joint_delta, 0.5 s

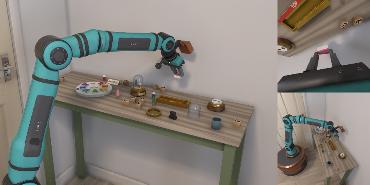R joints 34 14 83 6 49 -11, 790 -470 140, 51 -24 -83, 43 90 0, 35. Camera -723 -836 662, 86 34 -38, 37 -93 1

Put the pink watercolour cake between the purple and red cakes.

R392425586369489740494
